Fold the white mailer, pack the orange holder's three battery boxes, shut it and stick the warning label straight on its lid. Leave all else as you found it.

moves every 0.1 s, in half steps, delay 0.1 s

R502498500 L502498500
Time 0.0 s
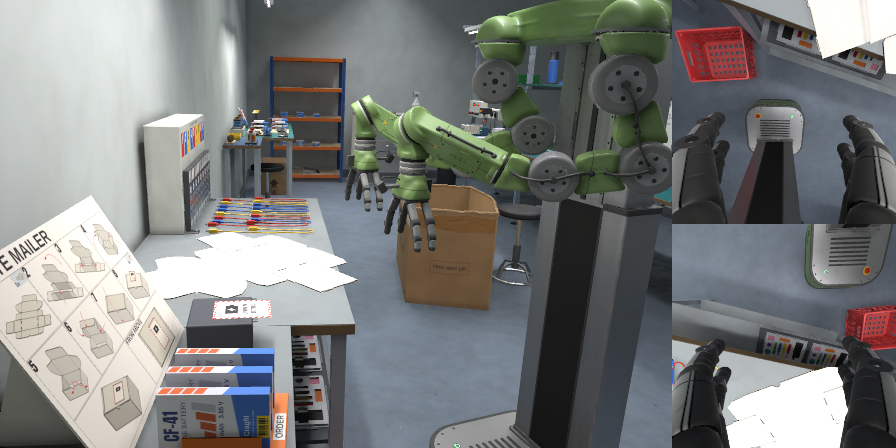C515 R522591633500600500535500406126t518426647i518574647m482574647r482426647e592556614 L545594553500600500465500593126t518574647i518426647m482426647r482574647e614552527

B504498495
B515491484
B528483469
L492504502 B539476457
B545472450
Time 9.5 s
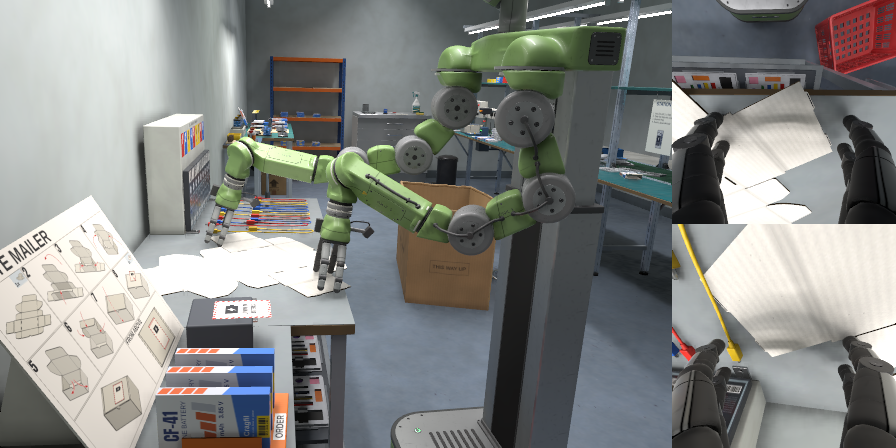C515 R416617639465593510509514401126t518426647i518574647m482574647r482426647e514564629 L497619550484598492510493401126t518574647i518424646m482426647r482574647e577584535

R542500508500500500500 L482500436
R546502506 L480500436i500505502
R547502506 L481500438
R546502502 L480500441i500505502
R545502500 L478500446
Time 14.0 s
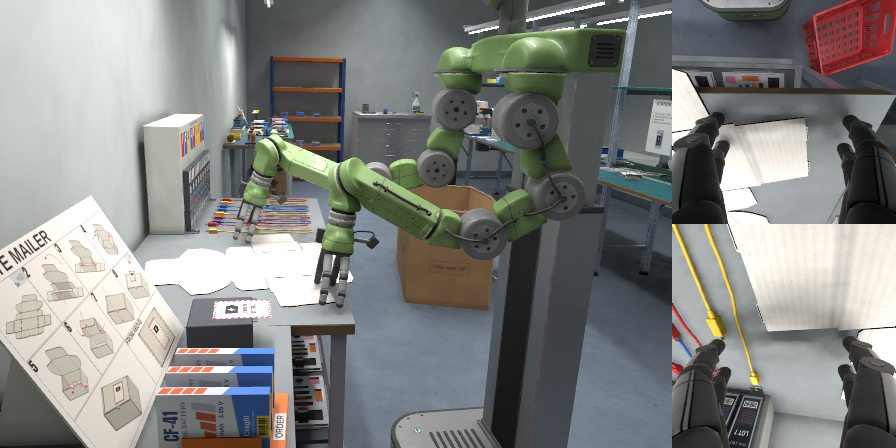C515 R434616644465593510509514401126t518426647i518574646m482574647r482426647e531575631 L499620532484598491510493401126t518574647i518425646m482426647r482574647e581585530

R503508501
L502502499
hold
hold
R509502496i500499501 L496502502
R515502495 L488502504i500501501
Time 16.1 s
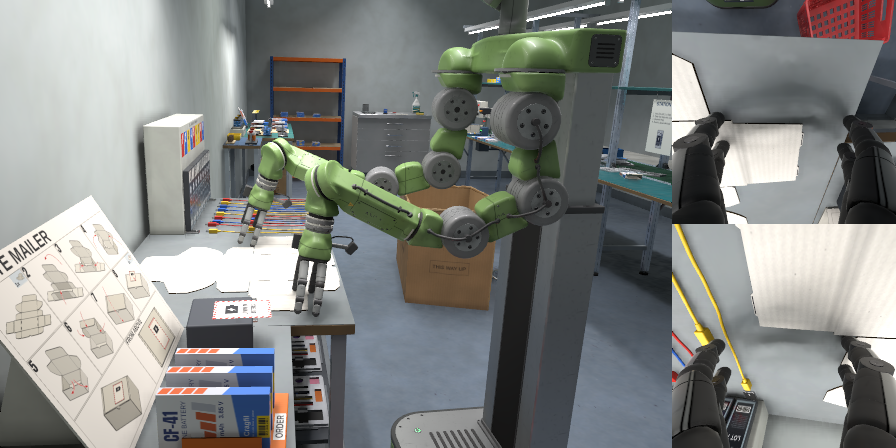C515 R438618640465593510509514401126t518426647i518573647m482574647r482426647e535578629 L486620520484598491510493401126t518574647i518426646m482426647r482574647e569583528

R500500500 L505500497
R496496500i500504499 L507498496
R495488503 L511490495
R504462504499500498500 L513464496499500498500
R521440505500500496500i500499500e493490504 L519440497500500496500i500499500
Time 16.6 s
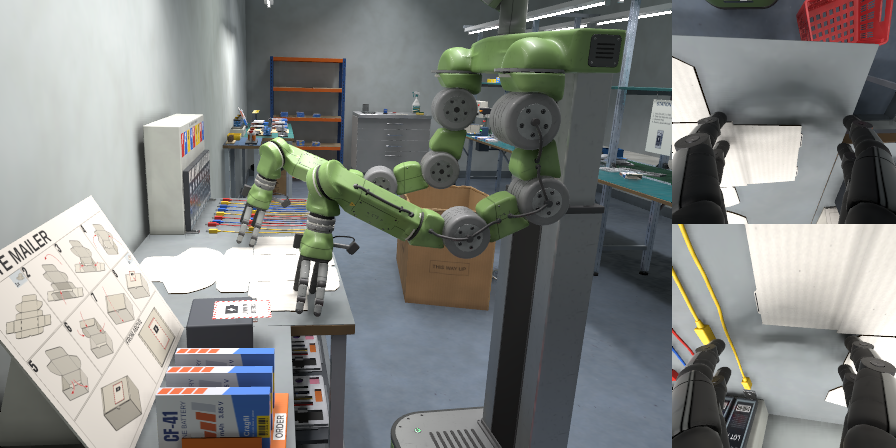C515 R437617640465593510509514401126t518426647i518576646m482574647r482426647e534578629 L487619519484598491510493401126t518574647i518429647m482426647r482574647e570583527

R553448507499500489500i500497501e506498504 L530432503501498484500i500497499e496472500
R582472508498502483500 L541442506501498475500
R597486508498502479500 L533458508502498477500i500498499
R599488507497502477500 L525476505503500483500
R600488509497502477500e521492501 L513488503e503460501
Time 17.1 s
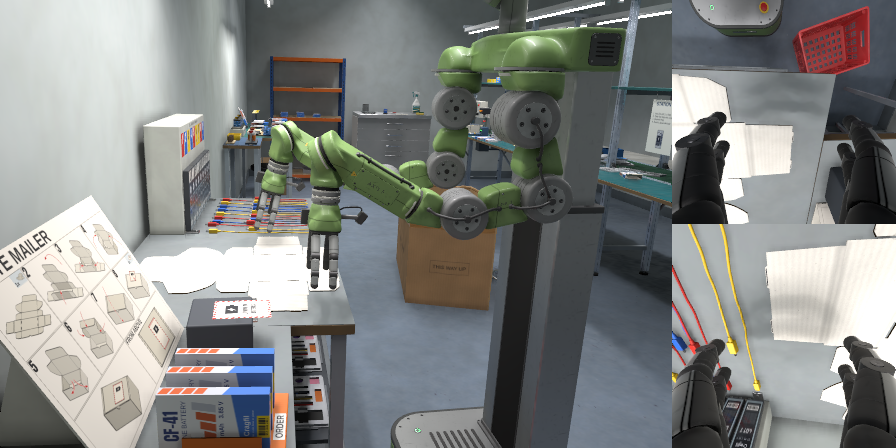C515 R453607642475596509510512401126t518426647i518575646m482574647r482426647e539577630 L495605520497600492510492401126t518574647i518427647m482426647r482574647e568572527

R600488509499504476500
R599488507498504479500
R594490505498502479500
R573492504498500483500
R548496503500500487500
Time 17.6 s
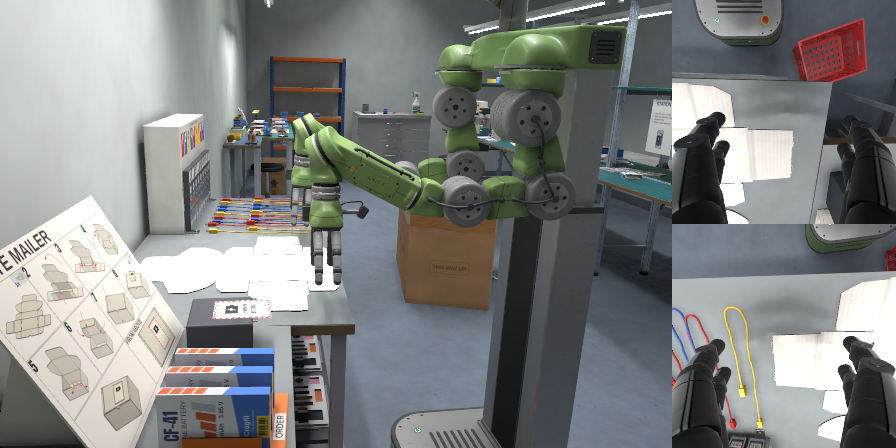C515 R478604644493599508509508401126t518426647i518574646m482574647r482426647e552573630 L497603521501600492510492401126t518574647i518426647m482426647r482574647e569567528

R526498503
hold
hold
Re500482500
hold
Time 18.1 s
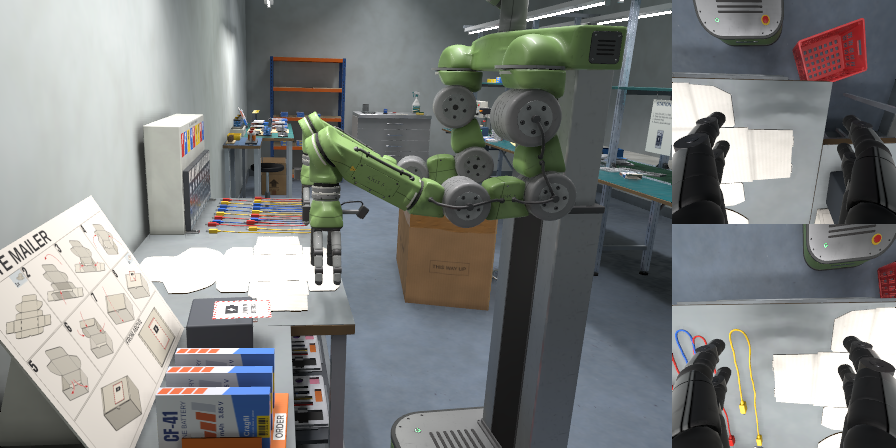C515 R485604645499600508510508401126t518426647i518574646m482574647r482426647e556570630 L496604521501600492510492401126t518574647i518426647m482426647r482574647e569567528

R502498499
R502502499 L502502499
R501514502e501502502 L504516498
R501532506e503512501 L503532496e504512498
R503552510 L504552496
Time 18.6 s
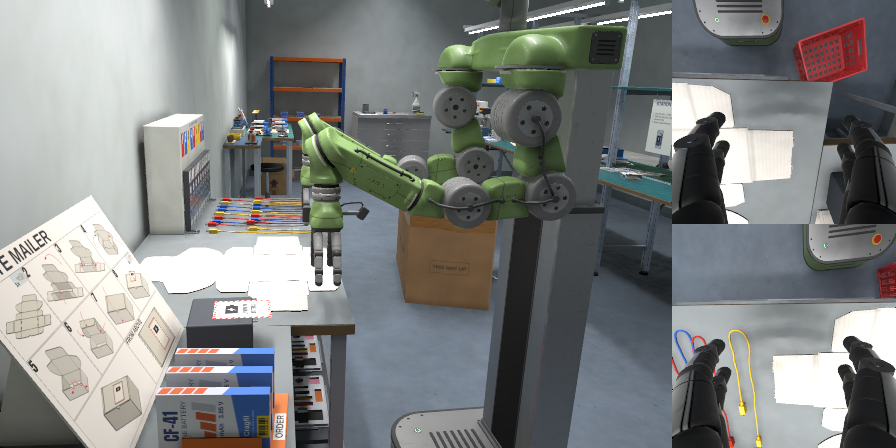C515 R485605645499600508510508401126t518426647i518574646m482574647r482426647e557570630 L497605521500600493510493401126t518574647i518426647m482426647r482574647e569568527

R503564510 L504566496
R503558505500502500500 L504560498
R502542499 L501542502
R503526496 L500524504
R503514496 L502514504500500500500
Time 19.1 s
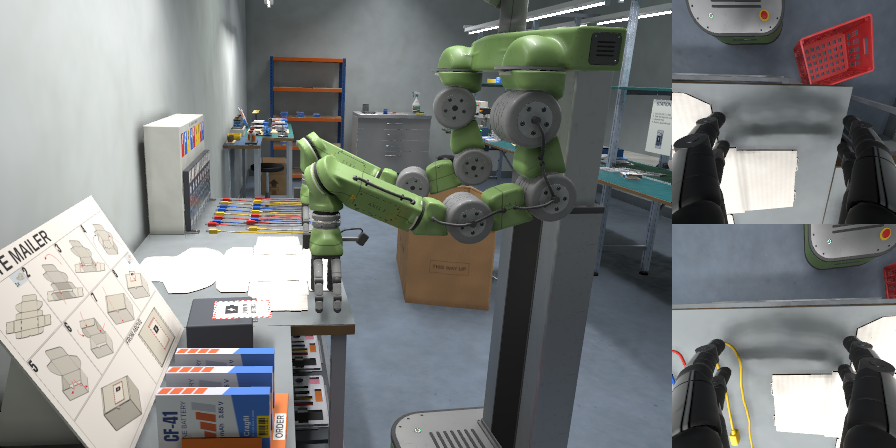C515 R485619646500600508509508401126t518426647i518574646m482574647r482426647e558578630 L497619520501600492510492401126t518574647i518426647m482426647r482574647e571576527

R501506497 L503506501
R502502499
R502502499
hold
L503502501
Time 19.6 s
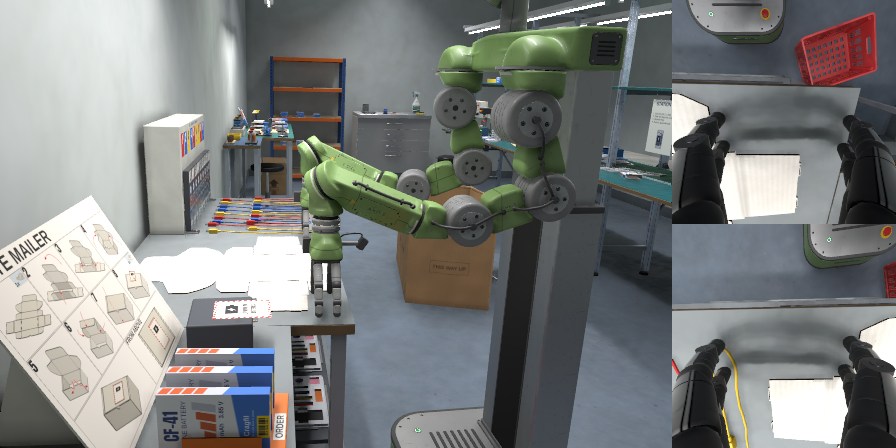C515 R485621646499600507509507401126t518426647i518574646m482574647r482426647e558580630 L497621520501600493510493401126t518574647i518426647m482426647r482574647e571577527

R501502493 L502504508
R503502487m500501500 L502504513
R504502485 L501504515i500499500
R503502487 L502504513
R502504490m500503499 L503506510i500496499m500496499
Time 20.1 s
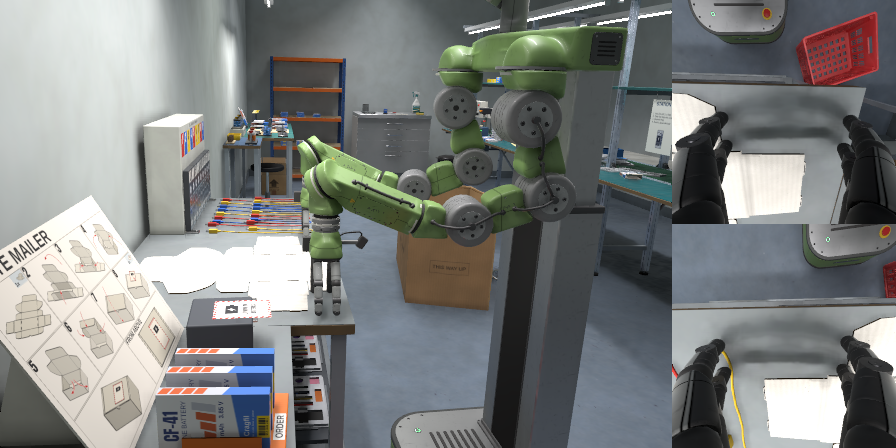C515 R485620644499600507509507401126t518426647i518571648m482571648r482426647e558580629 L497620522500600493510493401126t518574647i518430648m482430648r482574647e571577528

Ri500504499m500505498 Li500494498m500494498
R502504495i500505498m500506497 L503506505i500492497m500492497
R502502495i500507498m500507497 L503504505i500491496m500491496
R504494494m500508496 L504496507i500490496m500490496
R503484492i500509497m500509496 L502486508i500489496m500489496
R504466485i500510496m500510496 L501466515i500488495m500488495
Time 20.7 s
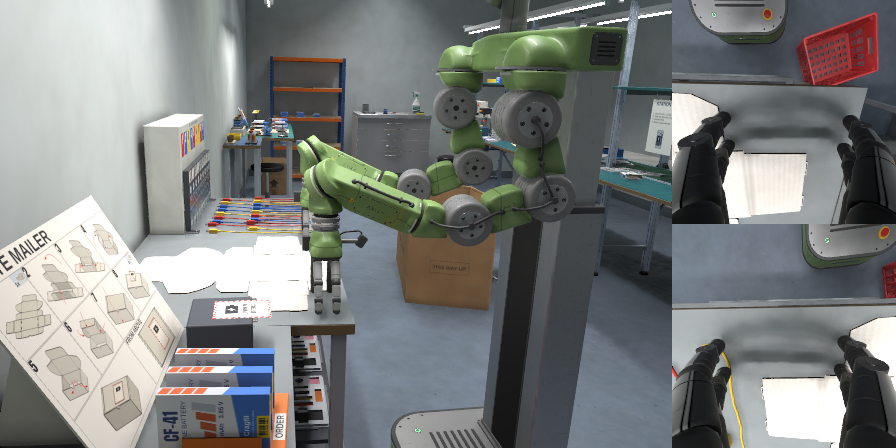C515 R485620644500600507509507401126t518426647i518569649m482569648r482426647e558579629 L497620523501600493510493401126t518574647i518431648m482431648r482574647e571577528

R504454480i500512495m500512496 L503452519500500500500i500487495m500487495
R505466482i500514494m500514495 L504466516i500486494m500486494
Ri500515493m500515494 L503488510i500484493m500484493
Ri500515493m500515494 L502500508i500484493m500485493
Ri500515493m500515493 L502502508i500484493m500484493
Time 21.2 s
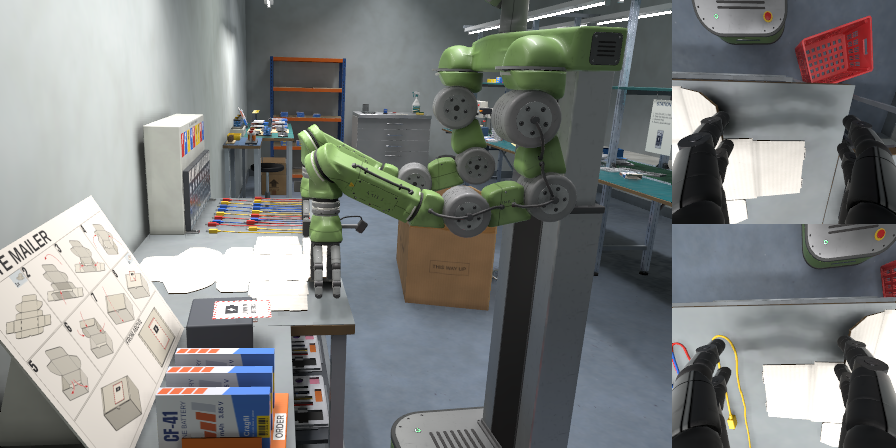C515 R485612642499600508509508401126t518426647i518569649m482570648r482426647e558575629 L496612525500600492510492401126t518574647i518430648m482430648r482574647e570572529

Ri500516493m500516493 Li500484493m500484493
Ri500516493 Li500484493
Ri500517493m500516493 Li500483492m500484492
R503502487m500517492 L502502513m500484492
R505492475i500517492 L500492527i500483492m500483492
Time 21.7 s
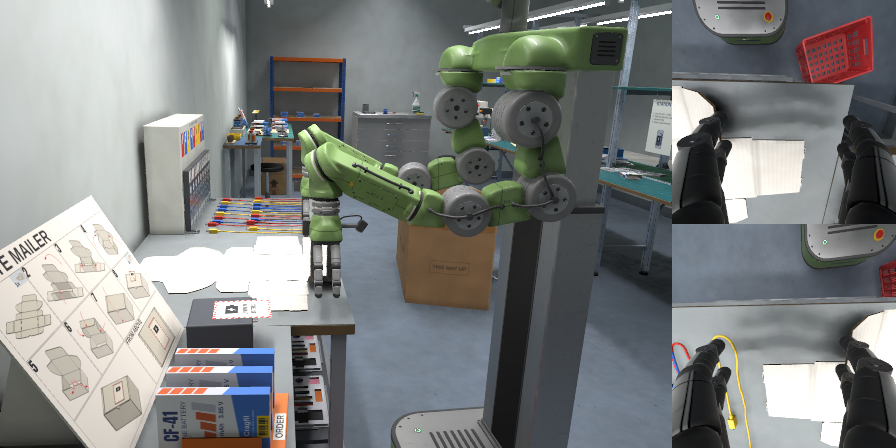C515 R485612642499600508509508401126t518426647i518571648m482571648r482426647e558575629 L496612525500600492510492401126t518574647i518428648m482428647r482574647e570572529

R506484459m500517492 L498482541
R508486445i500518491m500517491 L497484553i500481491
R508498440i500518491 L498496559i500482491m500483492
R507512443m500504498 L497510557i500494496
R506508448i500499501m500492504 L495508554i500509504m500503501
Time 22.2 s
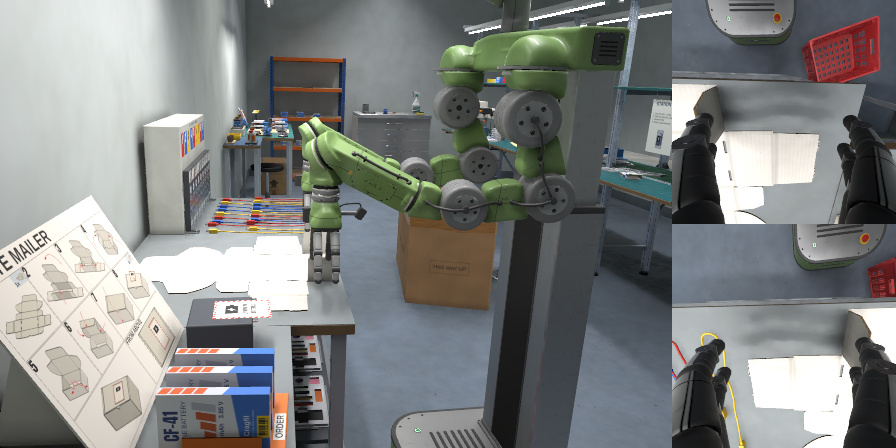C515 R486607633500600505509505401126t518426647i518588640m482588639r482426647e558571627 L496607534500600495510495401126t518574647i518413641m482410639r482574647e568569531

R508512449i500494503m500487507 L496512551i500513506m500508504
R507518452i500492504m500485507 L499518547i500511505m500510505
R506528459i500492504m500485507 L500526540m500511506e495506513
R506532468i500492504m500485507e507512492 L498532532i500503502m500511506
R504534476i500492504m500485507e509508496 L499534525m500512506e498506505
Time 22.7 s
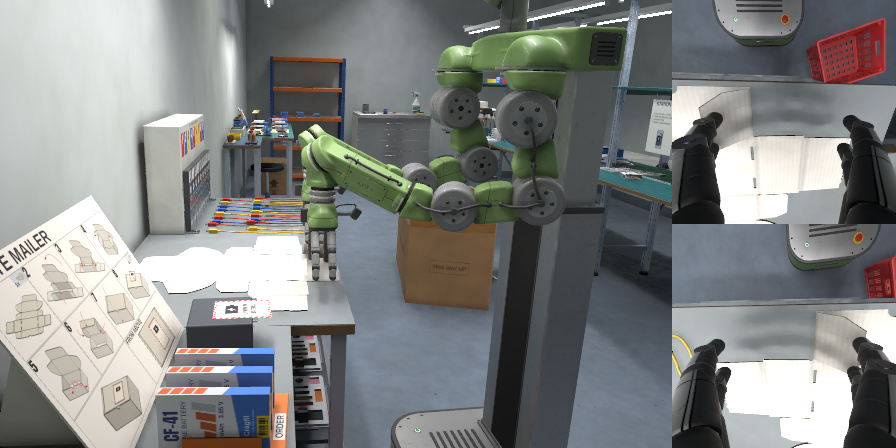C515 R487611620499600507509507401126t518426647i518582643m482582643r482426647e559575623 L494612547501600493510493401126t518574647i518424646m482416642r482574647e566571535

R503534483i500492504m500485506e507510496 L500532518m500512506
R504528489i500493503m500486505 L502526513m500508503
R504518494i500495502m500488504 L502516508i500501500m500503501
L502510504m500501500
hold
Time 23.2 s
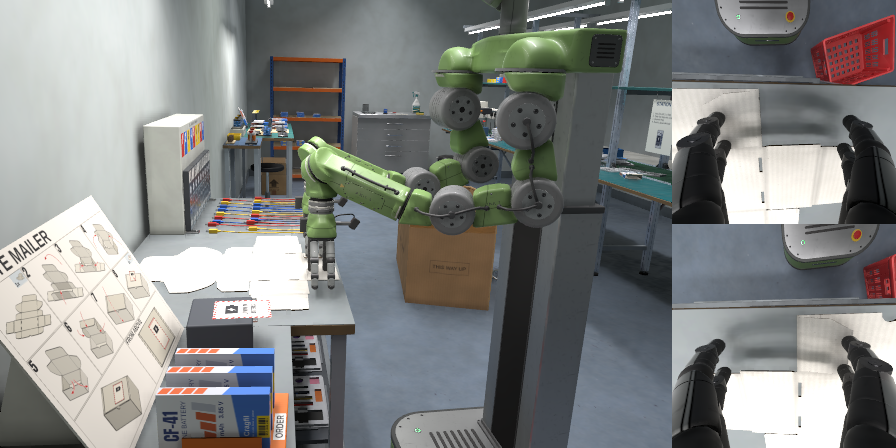C515 R488618615499600507509507401126t518426647i518572647m482572647r482426647e561577623 L494618551500600493510493401126t518574647i518426647m482428647r482574647e566574537

Lm500499499
Ri500501500 Lm500498499
R502504504m500493502 L502504499
R500492509m500494502 L502492499m500497500e496500502
R498474519504498500500 L502472495e490492503
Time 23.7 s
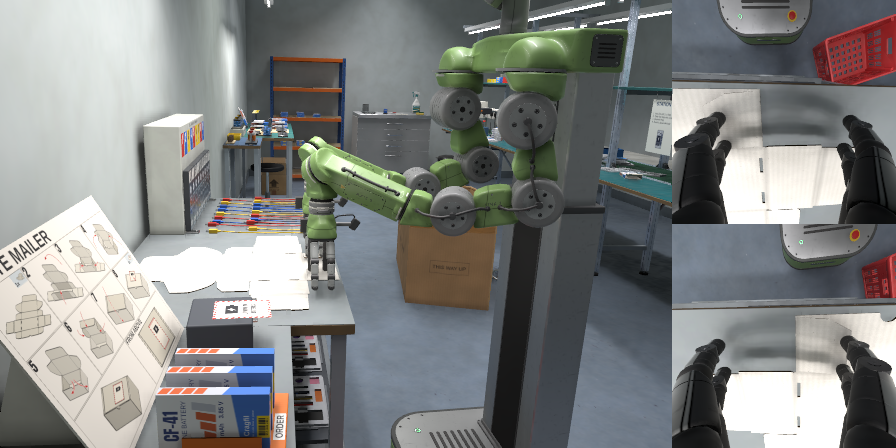C515 R488618615499600506509506401126t518426647i518572648m482572647r482426647e561577623 L494618551500600494510494401126t518574647i518426647m482428647r482574647e566574536

R493446530503498501500i500501499m500497501 L495440485497498499500m500499500
R483426537i500501499m500501500 L488424470
R462430545m500506498e453456508 L470430452e487468495
R439444548m500506498 L450446440
R421466548i500501500m500505498 L432470435
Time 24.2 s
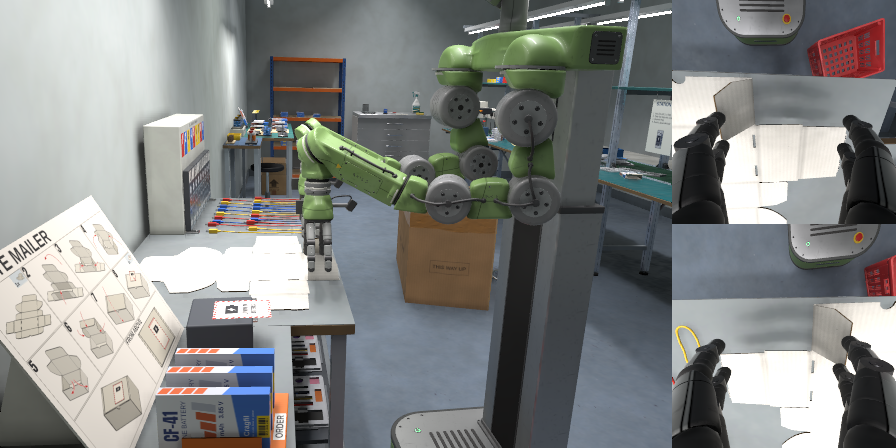C515 R481604624499600507510507401126t518426647i518573647m482570648r482426647e552566625 L489603544500600493511493401126t518574647i518426647m482426647r482574647e558565535

R413486545 L424490437
R409502543e418482514 L423504440
R410510540 L422510442e437466480
R412512539e455492509 L424512442e437462477
R411514537 L423516444
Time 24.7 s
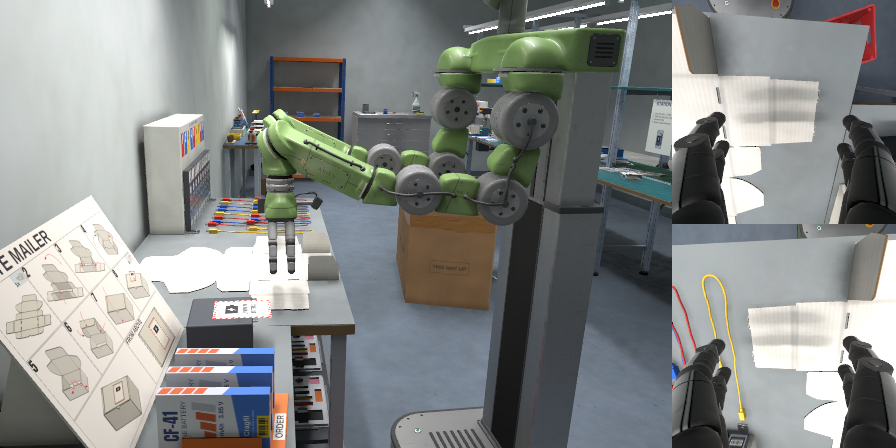C515 R460602635501600507510507401126t518426647i518574647m482574647r482426647e534561628 L471602529503600493510492401126t518574647i518426647m482426647r482574647e544559531

R413530532 L426532450
R417540526 L427544456
R435558517 L445558469
R454562507 L463560483
R479552499 L482552495
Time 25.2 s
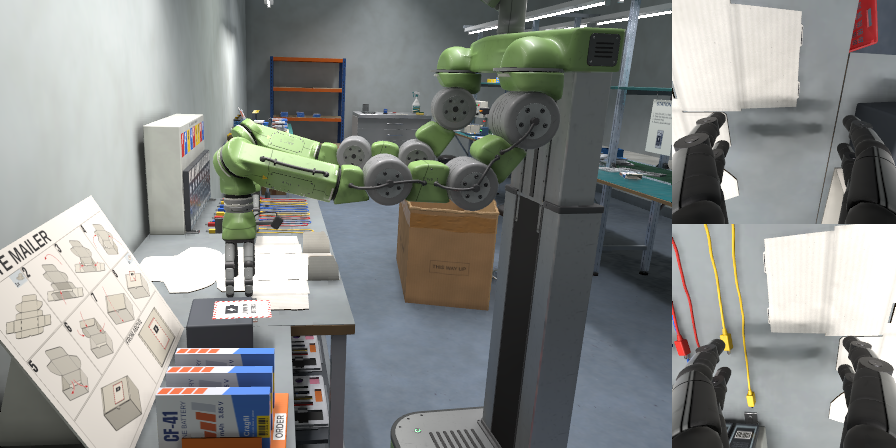C515 R438611643501600507510507401126t518426647i518574647m482574647r482426647e515557632 L451611517503600493511492401126t518574647i518426647m482426647r482574647e527555525

R496538496 L495538503
R504526494 L503526505
R503516492 L503516505
R504508489 L502508508
R504502485 L502504513
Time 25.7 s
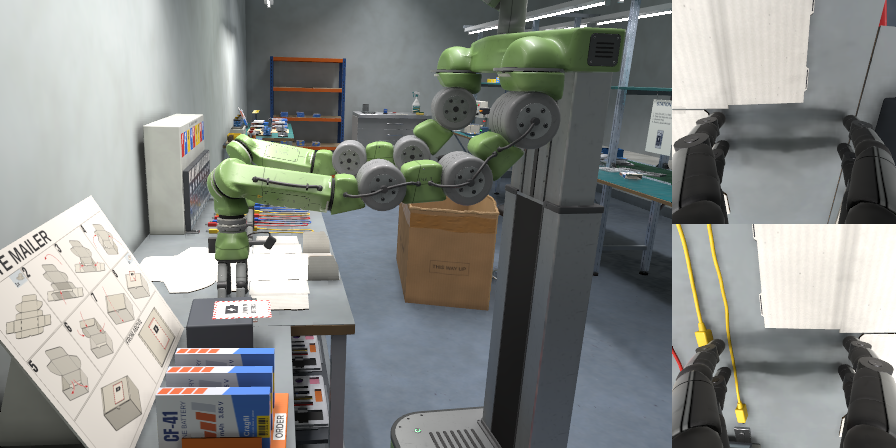C515 R435621642499600507510507401126t518426647i518574647m482573647r482426647e513560631 L448620517501600493511493401126t518574647i518426647m482426647r482574647e525558525

R504502485 L501504515
R504502485m500501500 L502504513i500499500
L503506510i500498499
Ri500504498m500504499 L504506507i500496498m500496498
Ri500506497m500506498 Li500495498m500495498
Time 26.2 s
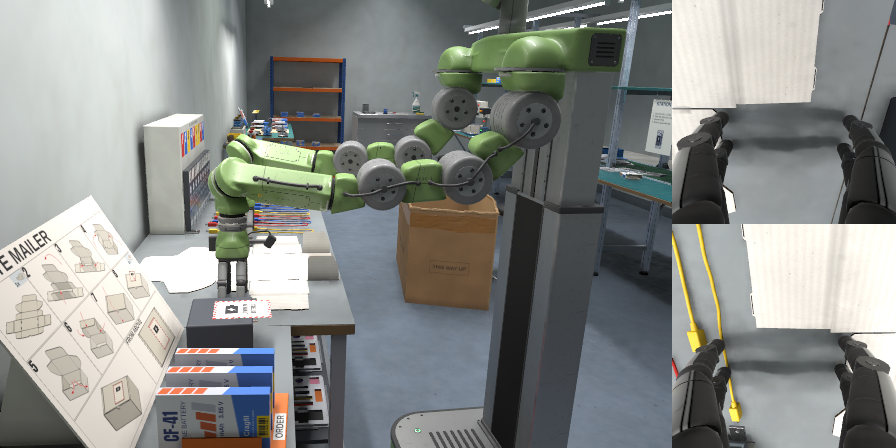C515 R435620640499600507510507401126t518426647i518569648m482570648r482426647e513560631 L448620519501600493511493401126t518574647i518430648m482430648r482574647e525558526

R504500494i500507497m500507497 L503502505i500493498m500494497
R503494492i500508497m500508497 L504494507m500493497
R502482490i500509497m500509496 L503482510i500492497m500492497
R504462485i500510497 L504464516i500491496m500491497
R507452479i500511496m500510495 L503454521i500489495m500490496
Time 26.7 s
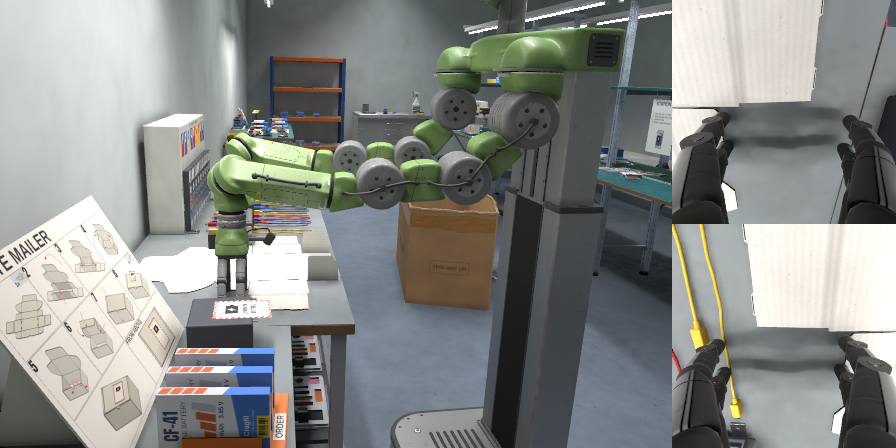C515 R435618640499600508510508401126t518426647i518569648m482570648r482426647e513560630 L448618519501600492511492401126t518574647i518431649m482431648r482574647e525557526

R507468483i500512495m500512495 L504468516i500488495m500488495
R505490488i500513494m500512495 Li500486495m500487495
Ri500513494m500512495 Li500487495m500487495
R505504491i500513494 L504504507i500487494m500487495
R505502488 L504500512i500487493
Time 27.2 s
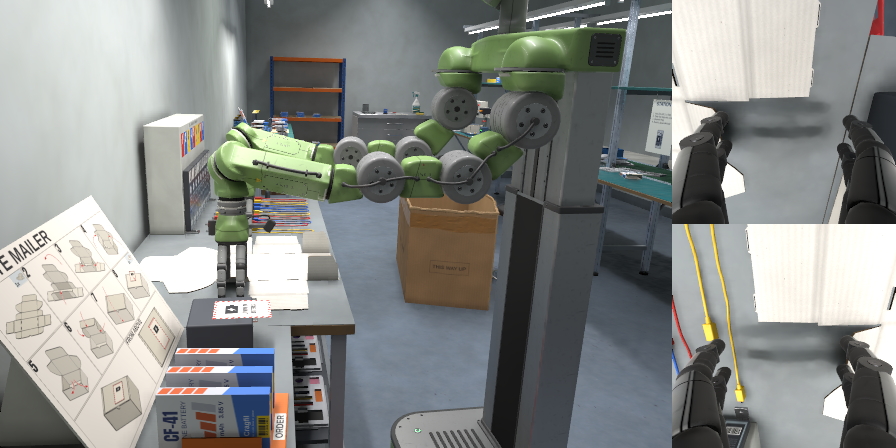C515 R435612638498600508510508401126t518426647i518571647m482572647r482426647e513557630 L448612521501600492511492401126t518574647i518429648m482429648r482574647e524554527

R507492474i500513494m500511495 L502490526500500500500i500486493m500487494
R508484458i500513494m500511495 L501482542
R509484446i500514494m500512495 L500482554m500485493
R509496442i500514494 L498494559i500485494m500485493
R509510442i500512495m500501500 L499512561i500489495m500489494
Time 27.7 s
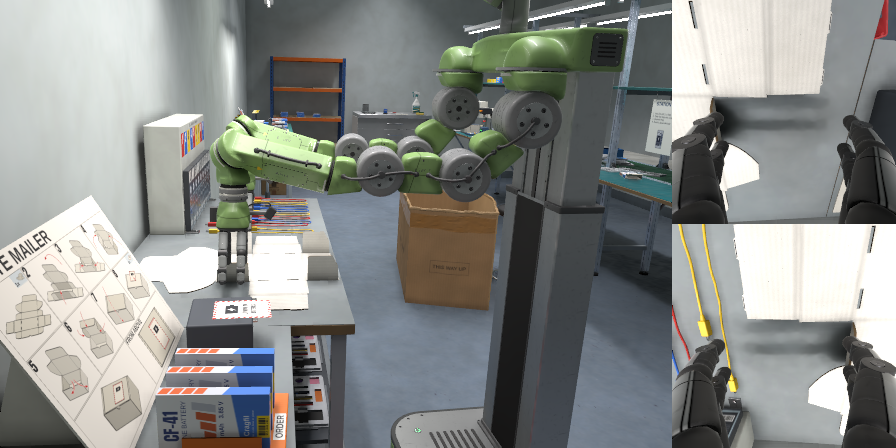C515 R436606631498600506510506401126t518426647i518579644m482581643r482426647e513555627 L447606528500600494511494401126t518574647i518420644m482421644r482574647e524552529

R508514445i500502499m500493503 L497516557i500499499m500498499
R510518448i500496502m500487506 L499518552i500505502m500505502
R510522453i500494503m500485507 L501520547i500508504m500508504
R508530458i500493503m500484507 L500528540i500509505m500509505
R508534467i500493504m500483507 L500532531i500510505m500510505
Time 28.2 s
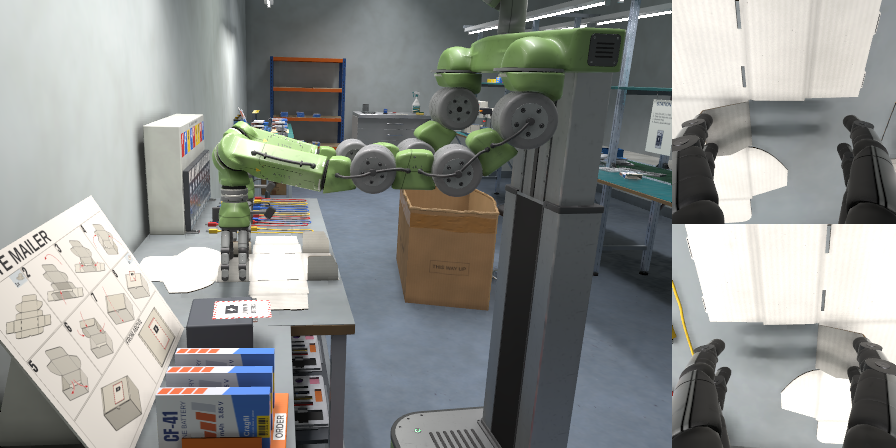C515 R437610617499600506510506401126t518426647i518582643m482582643r482426647e515558621 L446611542501600493511493401126t518574647i518416641m482416641r482574647e522552537

R505538475i500493503m500483506 L501534524i500511505m500511505
R505536482i500493503m500483506 L502532517i500511505m500511505
R504528489i500493503m500482506 L501528511i500512505m500511505
R504520496i500493503m500483506 L503520505i500512505m500512505
Ri500493503m500483506 Li500511505m500511505
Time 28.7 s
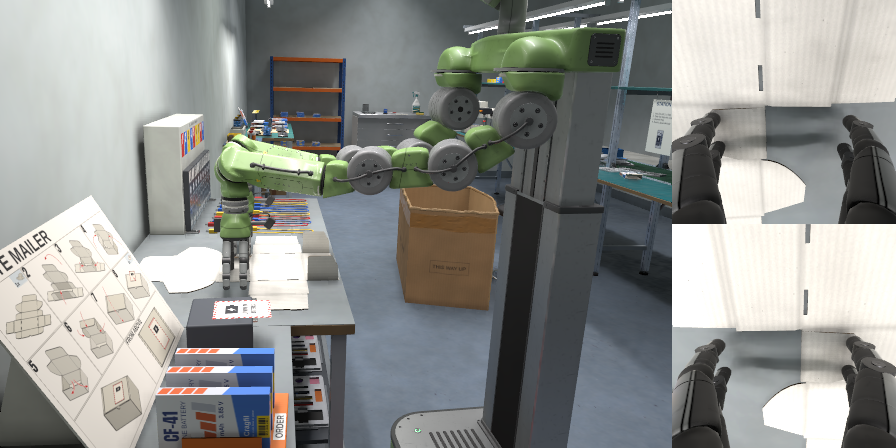C515 R438618611499600506510506401126t518426647i518577645m482577645r482426647e515562617 L445618548501600493511493401126t518574647i518422645m482422645r482574647e521553540

R504496503m500483506 L504498496i500511504m500511504
R503472505i500494502 L505474493i500511504
R502448508i500494502m500484505 L505448491
R503436510 L505436491i500510504m500510504
R503442505i500499500 L505442493
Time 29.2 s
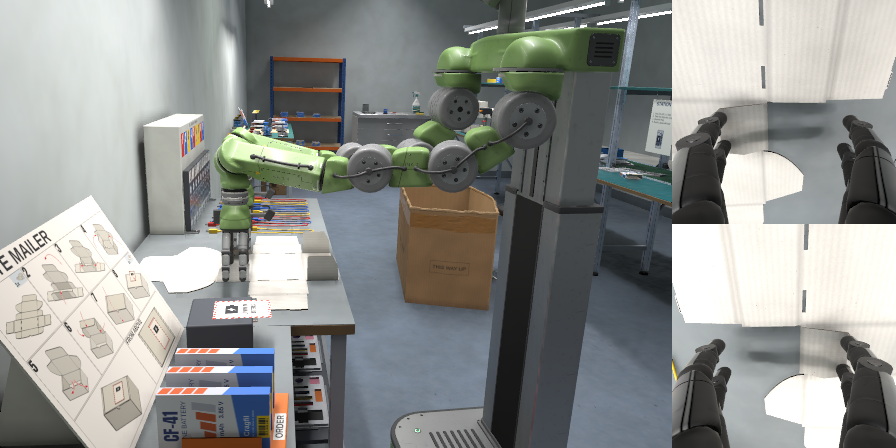C515 R438611612499600507510507401126t518426647i518571648m482569648r482426647e515560617 L445611548501600493511493401126t518574647i518430648m482430648r482574647e521552540

R503464501502500499500i500503499m500494502 L504464498i500500501m500498499
Ri500504499m500508498 Li500494497m500493497
Rm500512496 L504498500i500493497
Rm500512496 Li500494497m500495498
hold
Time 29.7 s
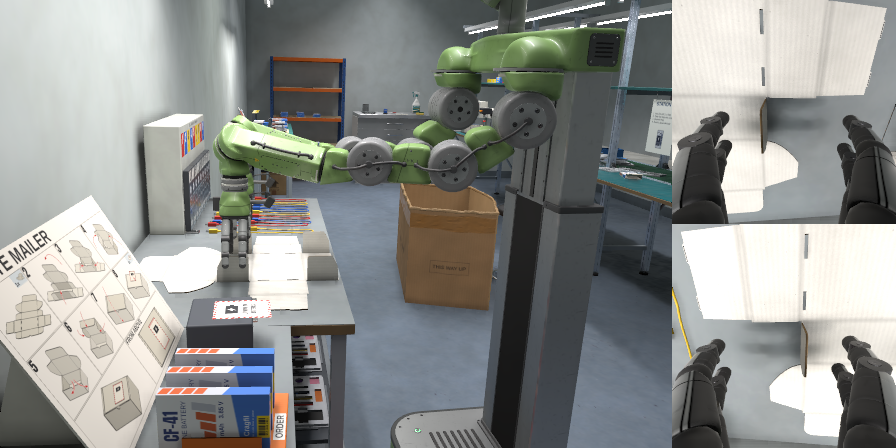C515 R438605612499600507510507401126t518426647i518574647m482569649r482426647e515556617 L445606547501600492511492401126t518574647i518429648m482428647r482574647e521548540

hold
hold
hold
L505498497
hold
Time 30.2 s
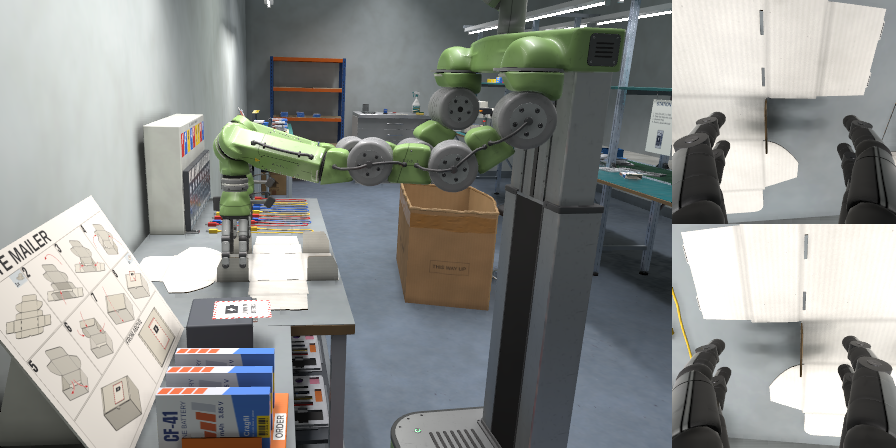C515 R438605612499600507510507401126t518426647i518574647m482574647r482426647e515556617 L445605547501600492511492401126t518574647i518426647m482426647r482574647e521548540

hold
R505498502 L506498499t500499500i500501500m500501500r500499500
R508494512e498502501 L520496504t500493500i500506500m500506500r500494500e509502500
R510490524 L536496509t500488500i500512500m500512500r500488500
R515484544 L556494515t500488500i500511500m500511500r500488500
R522482563 L571496521502500499500t500491500i500511500m500511500r500489500
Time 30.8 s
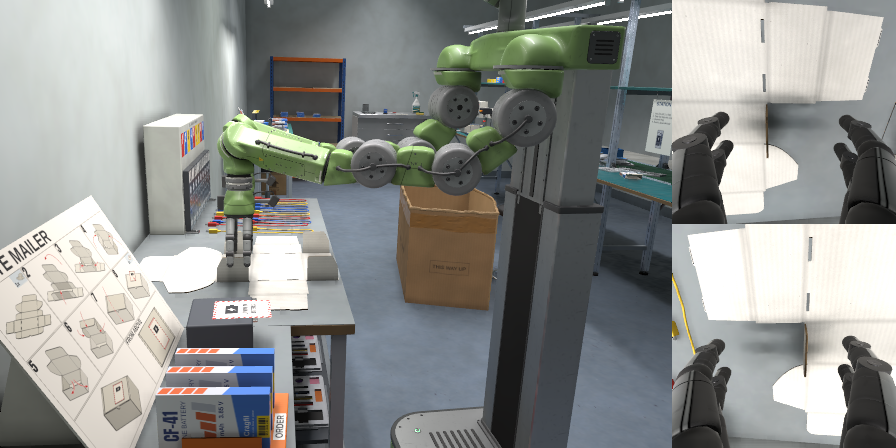C515 R439604615499600507510507401126t518426647i518574647m482574647r482426647e515556619 L448605548501600492511492401119t518567647i518433647m482433647r482568647e524550540

R526478574 L571498534509500500500t500494500i500511500m500511500r500489500
R526480576 L562506548516500501500t500496500i500511500m500511500r500489500
R527486578 L544512558523500502500t500495500i500511500m500511500r500489500
R526492581 L526516565528500502500t500494500i500511500m500511500r500489500
R528500580 L511520568531500500500t500492500i500511500m500511500r500489500
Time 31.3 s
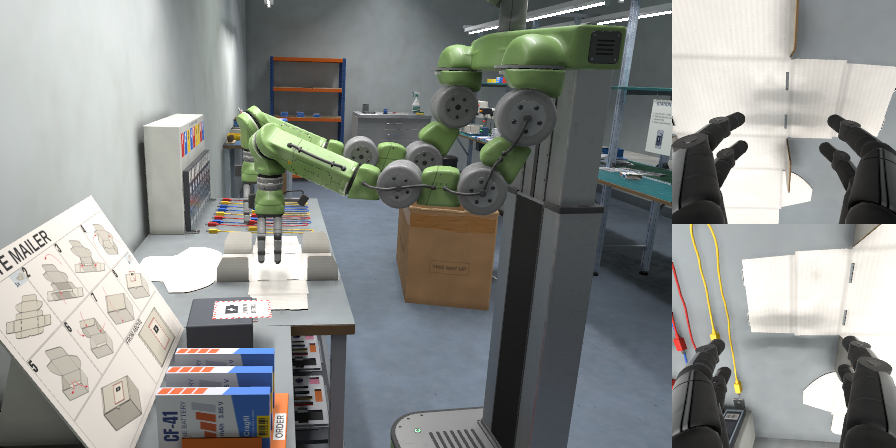C515 R445600634499600507510507401126t518426647i518574647m482574647r482426647e520557627 L464606559499600503511503401090t518556647i518450647m482450647r482550647e538562541

R528506580500500500500 L505522569532500502500t500491500i500511500m500511500r500488500
R528510580 L503520565533500504500t500491500i500512500m500512500r500488500
R528512580e517506534 L502518559530500503500t500491500i500512500m500512500r500488500
R529516577e518502531 L502514546524500504500t500492500i500512500m500512500r500488500
R527522573e512510530 L502510530517500503500t500490500i500511500m500507500r500493500e504512498
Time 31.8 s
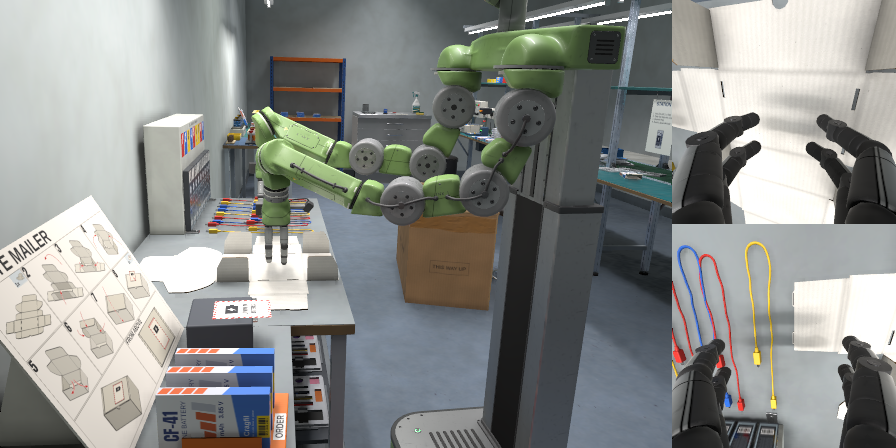C515 R452602655499600507511507401126t518426647i518574647m482574647r482426647e526559637 L465611578497595530510530405060t518543647i518466647m482467647r482533647e540571542

R522528567 L503510514510500502500t500488500i500506500m500506500r500494500
R517536556 L502510504t500488500i500504500m500504500r500496500
R511532539 L504520498t500498499i500505499m500505499r500495499
R507524523 L501528497t500491497i500515495m500516495r500484495
R504512509 L501532497t500495500i500500499m500501500r500499500
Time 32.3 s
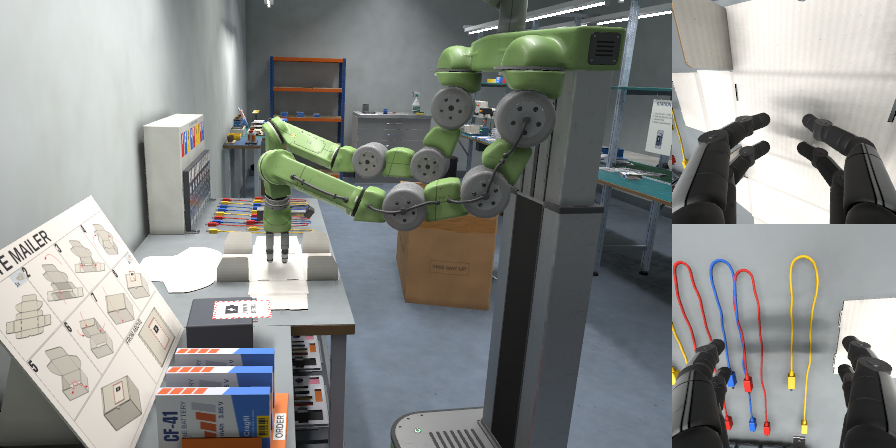C515 R456610672499600506510507401126t518426647i518574647m482574647r482426647e529563644 L465615582496593537510537408035t518528647i518477647m482476647r482524647e541573541

L503530496t500493499i500506498m500507498r500493498
L503522496t500500501i500492502m500493502r500507502
L504522500t500504502
Lt500507504i500494502
Lt500508505r500507502
